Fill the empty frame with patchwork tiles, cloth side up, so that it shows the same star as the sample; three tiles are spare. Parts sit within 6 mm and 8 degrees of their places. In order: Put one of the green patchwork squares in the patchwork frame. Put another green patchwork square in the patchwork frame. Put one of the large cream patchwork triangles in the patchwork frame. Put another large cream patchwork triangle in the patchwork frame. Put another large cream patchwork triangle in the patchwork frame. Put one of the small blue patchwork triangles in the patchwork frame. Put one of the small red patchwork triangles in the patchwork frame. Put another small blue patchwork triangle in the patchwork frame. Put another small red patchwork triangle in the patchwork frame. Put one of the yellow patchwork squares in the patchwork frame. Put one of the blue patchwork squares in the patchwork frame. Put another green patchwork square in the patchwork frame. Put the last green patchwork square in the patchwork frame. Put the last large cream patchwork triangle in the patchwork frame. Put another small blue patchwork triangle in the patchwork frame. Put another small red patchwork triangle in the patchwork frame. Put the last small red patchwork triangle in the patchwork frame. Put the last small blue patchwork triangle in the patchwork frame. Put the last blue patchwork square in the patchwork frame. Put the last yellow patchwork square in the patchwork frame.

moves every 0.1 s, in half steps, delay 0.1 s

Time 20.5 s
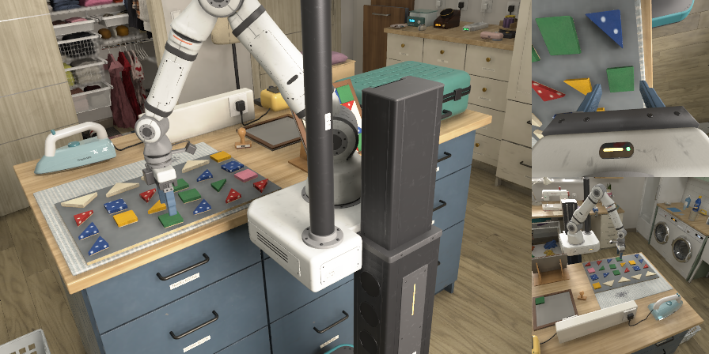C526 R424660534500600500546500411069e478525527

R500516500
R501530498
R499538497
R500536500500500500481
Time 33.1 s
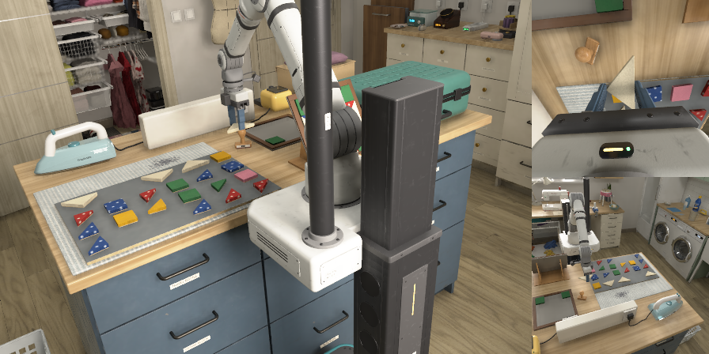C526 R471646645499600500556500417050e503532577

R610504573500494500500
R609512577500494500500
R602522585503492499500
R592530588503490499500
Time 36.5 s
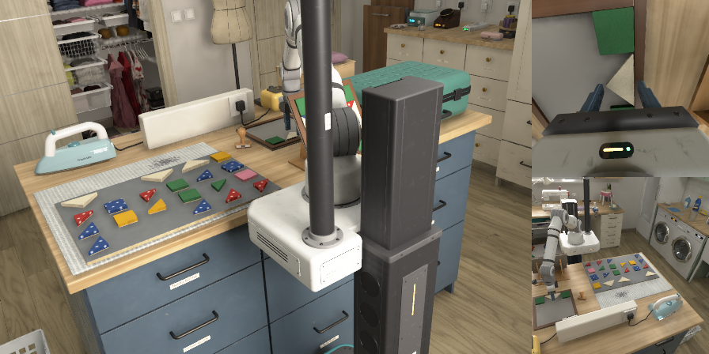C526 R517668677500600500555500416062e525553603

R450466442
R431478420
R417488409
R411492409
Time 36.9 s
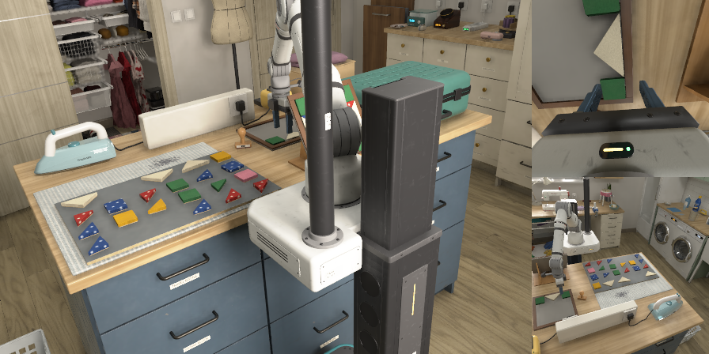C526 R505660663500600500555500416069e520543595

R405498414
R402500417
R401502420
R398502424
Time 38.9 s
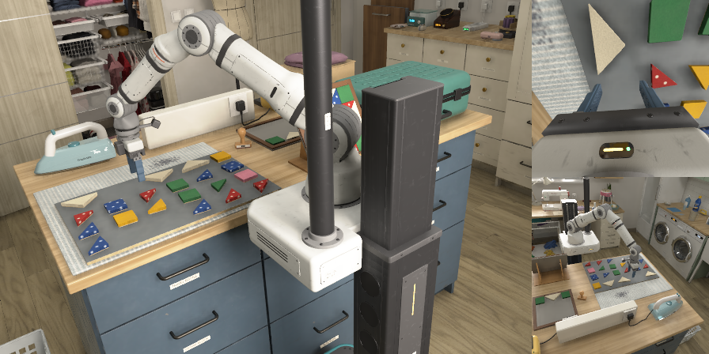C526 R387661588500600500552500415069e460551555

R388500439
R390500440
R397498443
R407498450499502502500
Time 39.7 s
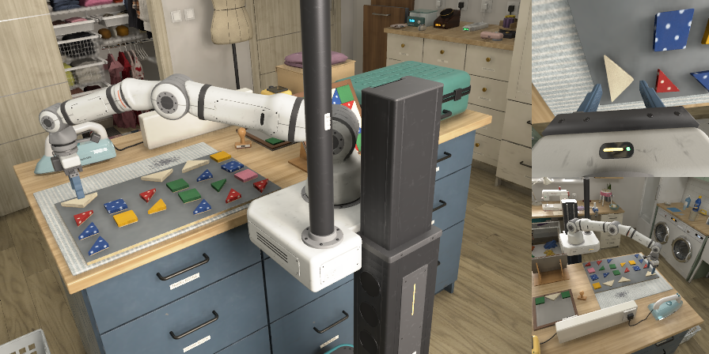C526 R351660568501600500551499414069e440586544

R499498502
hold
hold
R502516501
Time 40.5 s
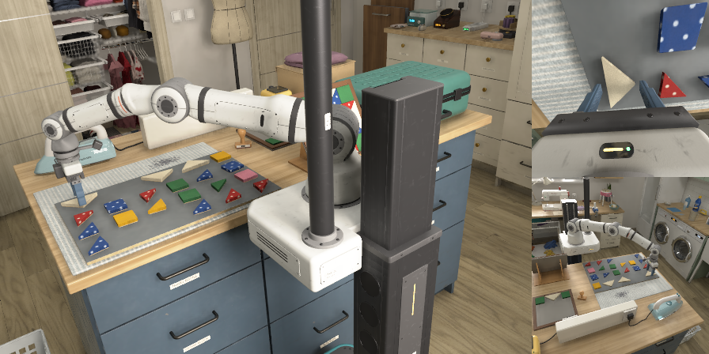C526 R351667568500600500551500414069e439588544

R500510500
hold
hold
hold
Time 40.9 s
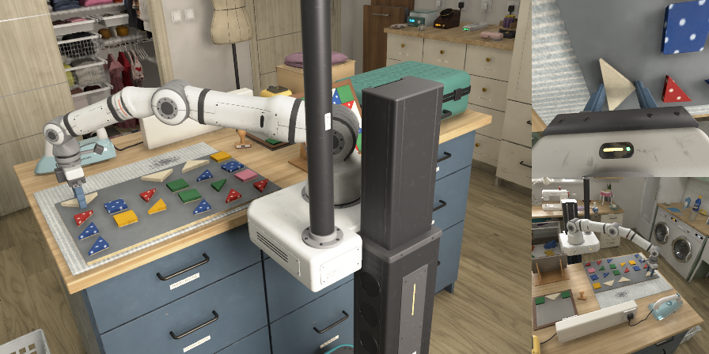C526 R351669568500600500551500414054e439589544

hold
hold
R500498500500500500496
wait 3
R501484498
R504468501500498500500
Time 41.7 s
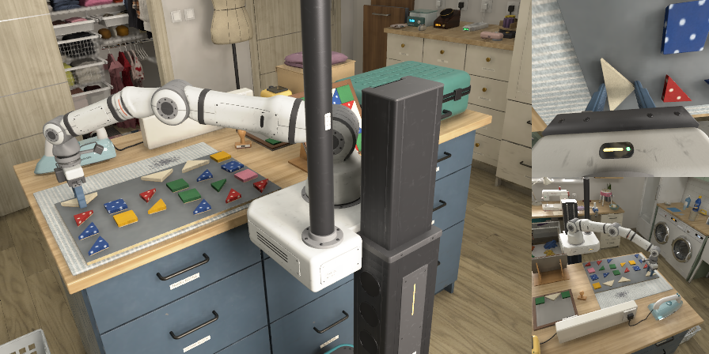C526 R351669568500600500551500414050e439590544

R522456516500492500500
R543454534498488499500
R569454558498480499500
R587462571500474500500
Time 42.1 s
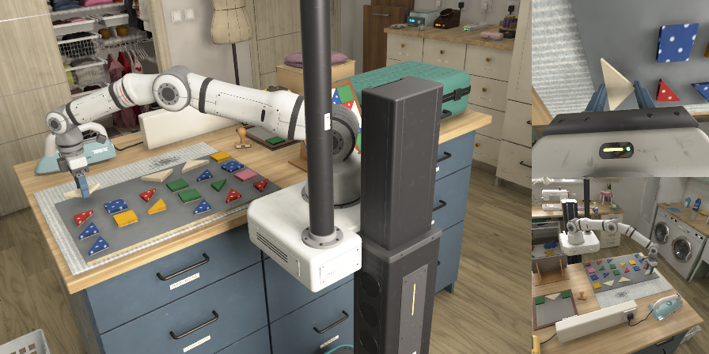C526 R355661571500600500555500417050e442579546

R597468579500470500500
R599472580501468498500
R597474579501468498500
R597474581500470500500
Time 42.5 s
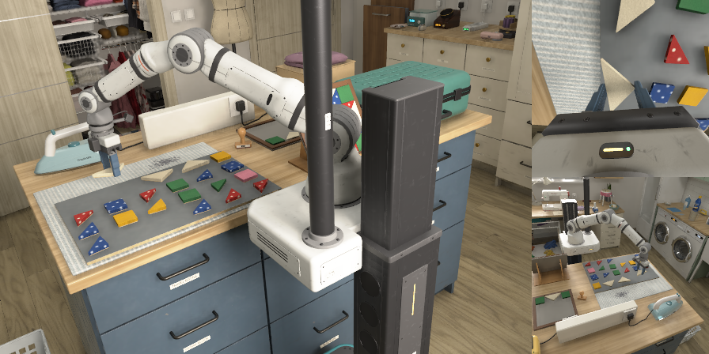C526 R375654588500600500572500431050e454558554

R599476581500470500500
R599478581501468498500
R597480579501468498500
R597482579500468500500
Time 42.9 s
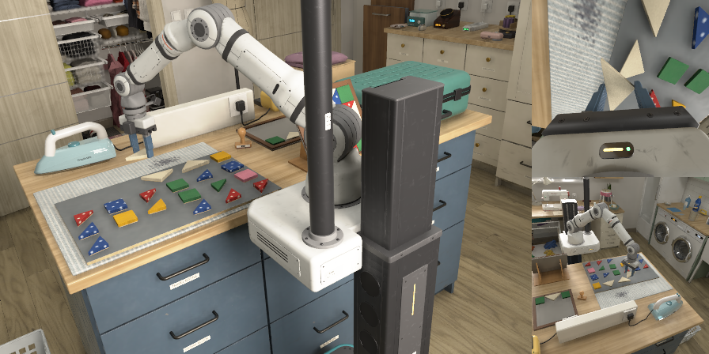C526 R396649606499600500586500450050e467547562

R599482581500468500500
R599482581501468498500
R599484581501468498500
R599486581500468500500
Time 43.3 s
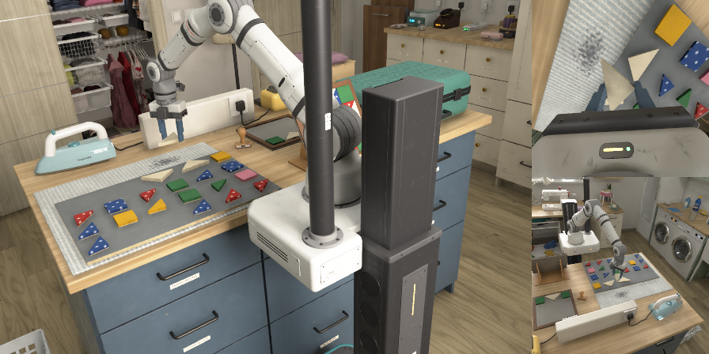C526 R418645624499600500596500472050e479541569

R599488581500470500500
R599488581501470498500
R599488581501468498500
R599490580500468500500
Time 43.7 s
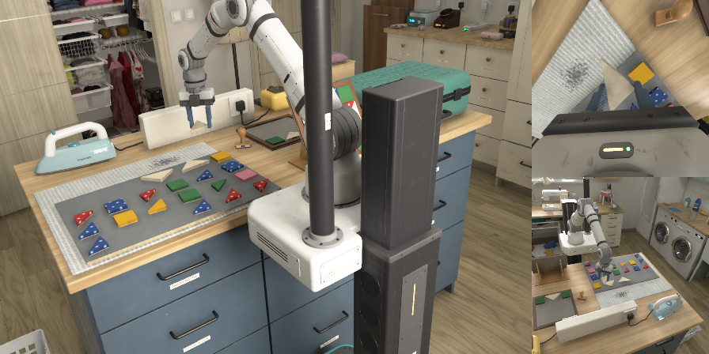C526 R439642642500600500600500495050e490539577

R599490581500470500500
R599492581503470499500
R599502581503470499500
R599512581500470500500
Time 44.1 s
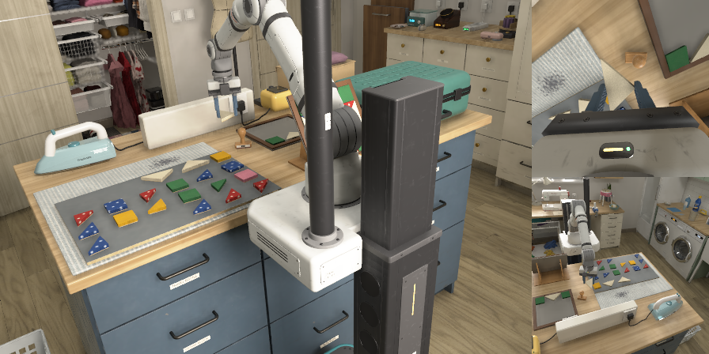C526 R461640660500600500598500518050e500541585

R595526580500468500500
R589540578500468500500
R578552568501470498500
R565558557503474499500
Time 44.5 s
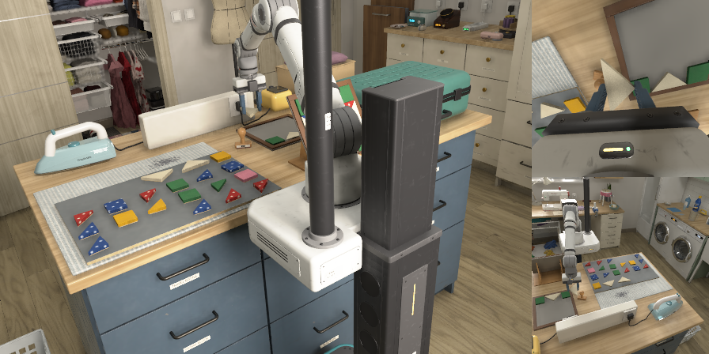C526 R481646677499600499591501541050e508549597

R543546541502480501500
R524530523500488500500
R509514510
hold
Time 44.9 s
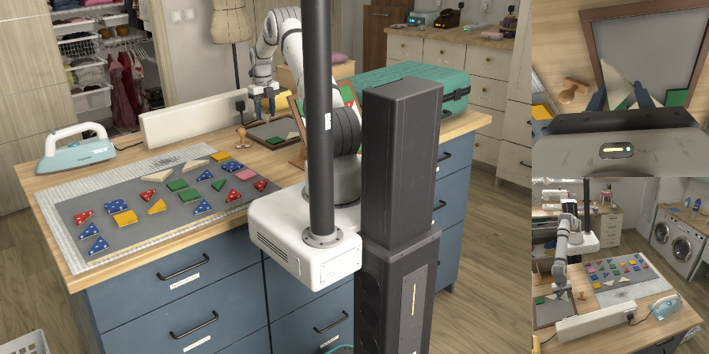C526 R492656687500600499584501554050e513559604

R500498500502500501500
hold
hold
R495510496
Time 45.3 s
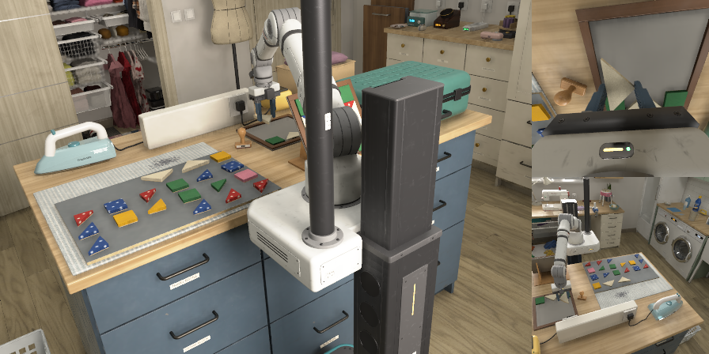C526 R492656687500600500584500555050e513559604

R488522492
R485534488
R483540488
R487542489
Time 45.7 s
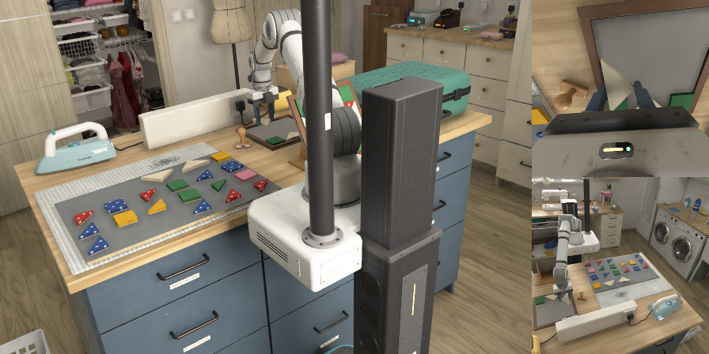C526 R490661686500600500584500555050e511560605

R490540492
R495532496
R499522497
R499512497
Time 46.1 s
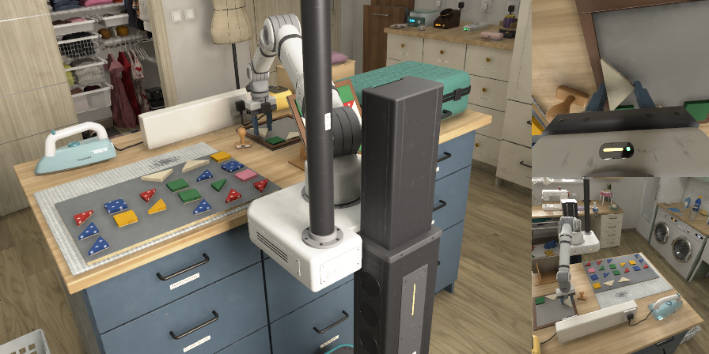C526 R488669684500600500584500555050e510564606

R497504497500498500512
R499500497
hold
hold
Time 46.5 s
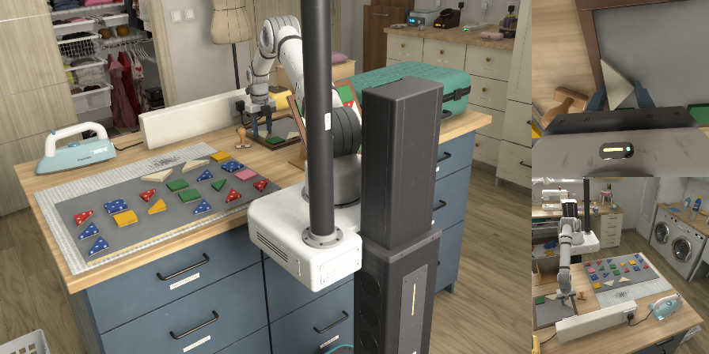C526 R487671684500600500583500555050e509564606

hold
hold
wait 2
R500482500
R498464499500504500500
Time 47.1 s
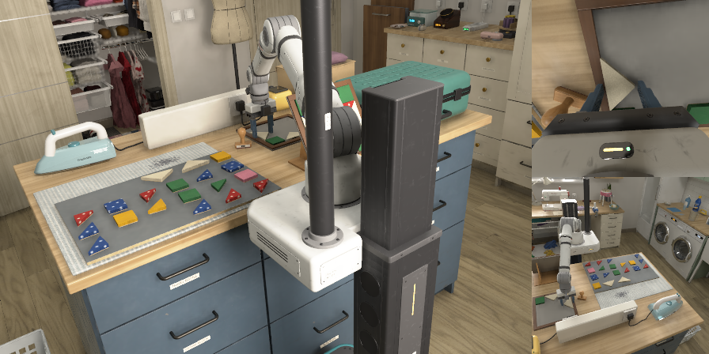C526 R487671684500600500583500555062e509564606

R485440501500522500500
R468424501500540500506
R440420496500554500500
R417430483500558500500
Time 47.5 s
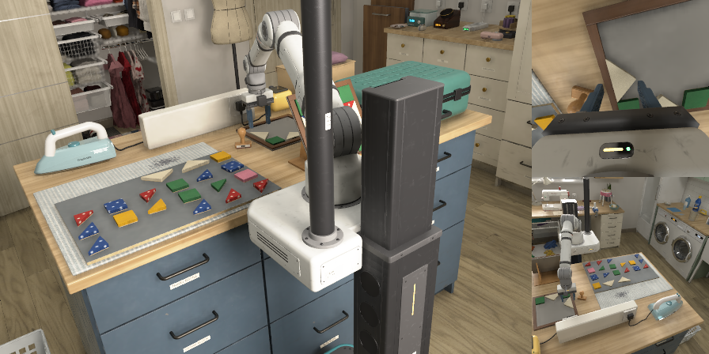C526 R484659684500600500591500542062e508559603

R401444461500530500500
R399456439500490500500
R404472424498456499500
R414488419498434499500
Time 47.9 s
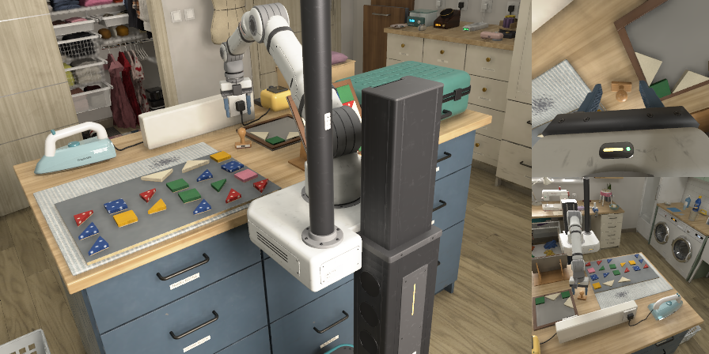C526 R464646676500600500597500523068e500553596

R427504419500424500500
R434512422499422502500
R439518419499422502500
R438524417500422500500
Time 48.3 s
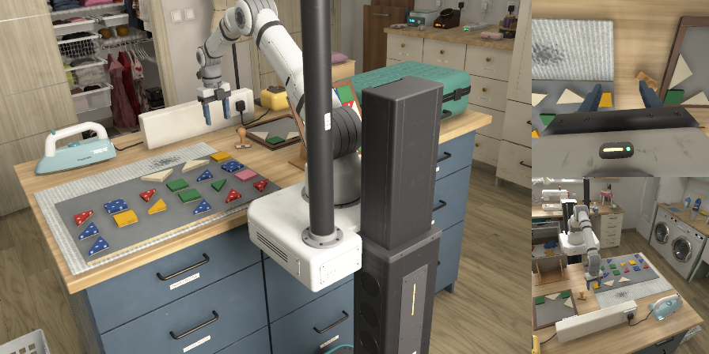C526 R447646658500600500572500569068e492547587

R433528408500424500500
R427530400498426499500
R424528397498432499500
R420526397499436502500
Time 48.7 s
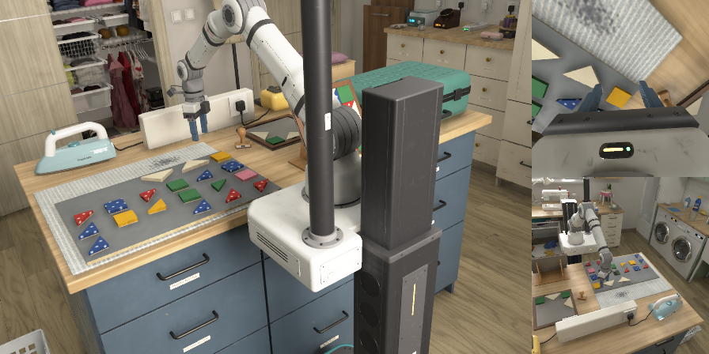C526 R433652638500600500522500597068e484544578

R418524397499442502500
R417522399500446500500
R421518406500452500500
R427516417499460502500
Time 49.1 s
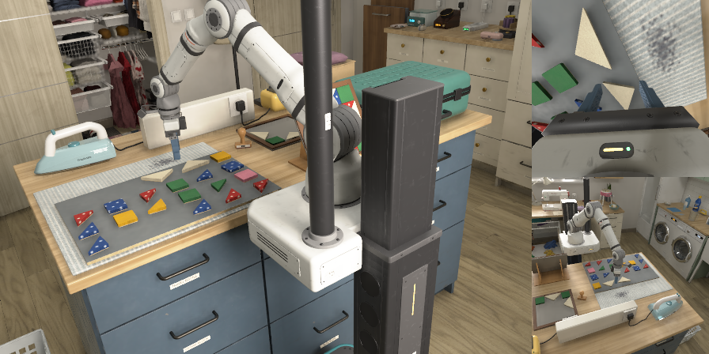C526 R415658616500600500477500597068e474544568

R447512439499472502500
R468506463498482499500
R486502485
R498500495499498502500
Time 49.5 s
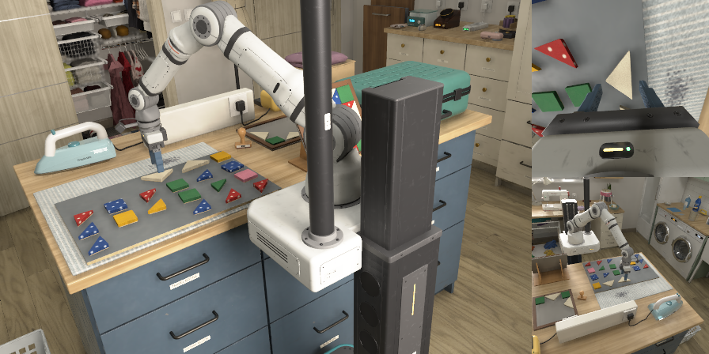C526 R403660602500600500456500590068e467547562

hold
R500498500500500500500
hold
hold
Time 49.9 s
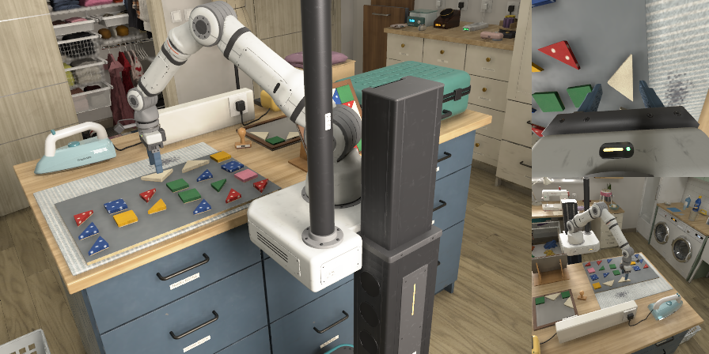C526 R402660601500600500455500589068e467547561

R504516501
R506532500
R504540499
R502536501500500500478
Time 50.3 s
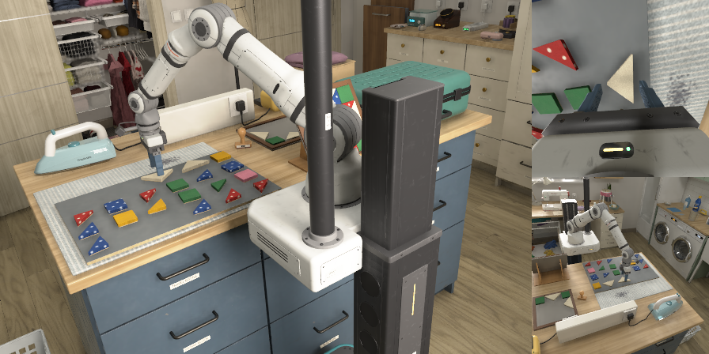C526 R403664601500600500455500589068e466548562

R500522500
R500510500
hold
hold
